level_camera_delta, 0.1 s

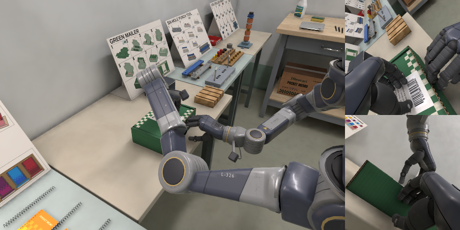R 62 564 658, -71 62 33, -56 -79 25, 28, tips 14 25 124, 21 68 125, 4 68 125, -12 69 121, -28 71 110. L -2 516 706, -4 100 2, -50 0 -87, 30, tips 13 -25 125, 21 -70 125, 4 -69 125, -13 -70 122, -27 -72 109. Base. Camera 1402, 0 59 81, 100 0 0

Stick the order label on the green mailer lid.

R500500500500500500499t500501500i500500500m500500500r500500500l500500500 L512506492500500499501t507501500i500500500m500500501l500499500 B500500500
